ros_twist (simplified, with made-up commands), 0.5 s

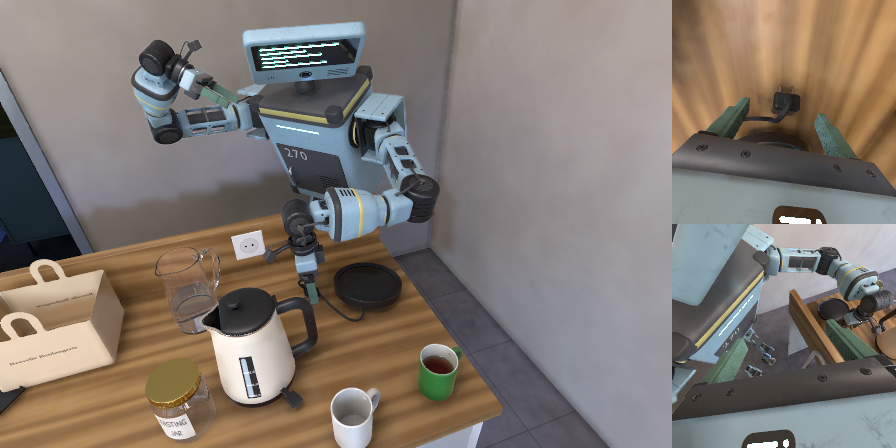R 344 -74 1329, -38 74 -56, 81 55 18, 110. L 523 293 946, -4 7 -100, -77 -63 -1, 91. Camera 1095 757 1626, -69 -46 -56, -53 85 -5

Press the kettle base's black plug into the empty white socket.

right_twist: {linear: {x: 0.000, y: 0.000, z: 0.000}, angular: {x: 0.00, y: 0.00, z: 0.00}}
right_gripper: {position: 0.110}
left_twist: {linear: {x: -0.001, y: 0.002, z: -0.027}, angular: {x: 0.01, y: -0.01, z: 0.00}}
left_gripper: {position: 0.069}
